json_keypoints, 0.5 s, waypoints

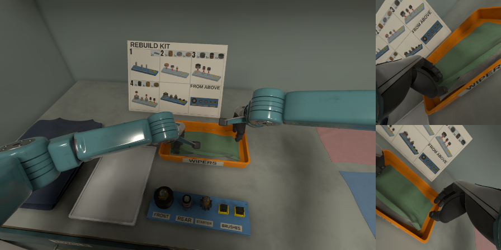R 574 -104 107, 0 0 -100, 100 0 0, 25, tips 15 27 125, 21 66 126, 4 67 125. L 557 91 32, -1 -1 -100, -100 0 1, 25, tips 15 -26 124, 21 -66 125, 4 -67 125. Base. Head 7 45. Camera 159 10 540, 71 9 -70, 12 -99 0
{"right": {"points": [574.2, -104.1, 227.0, 551.9, -103.7, 107.0, 596.5, -103.6, 107.0], "thumb": [15.1, 26.9, 124.6], "index": [20.9, 66.5, 125.5], "middle": [4.1, 66.7, 125.3]}, "left": {"points": [557.9, 92.1, 152.1, 534.3, 91.4, 32.3, 579.7, 91.4, 31.9], "thumb": [15.0, -26.3, 124.4], "index": [21.0, -66.4, 124.9], "middle": [3.9, -66.9, 125.4]}, "base": [0.0, 0.0, 0.000], "head": [0.121, 0.779]}

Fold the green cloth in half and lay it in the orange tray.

{"right": {"thumb": [15.2, 26.3, 124.8], "index": [20.9, 67.2, 125.6], "middle": [4.2, 66.4, 125.4]}, "left": {"points": [557.9, 92.0, 148.5, 539.3, 91.3, 28.7, 574.9, 91.3, 28.4], "thumb": [15.0, -32.3, 124.4], "index": [21.0, -63.4, 125.9], "middle": [3.9, -61.9, 125.5]}, "base": [0.0, -0.2, 0.000], "head": [0.123, 0.779]}
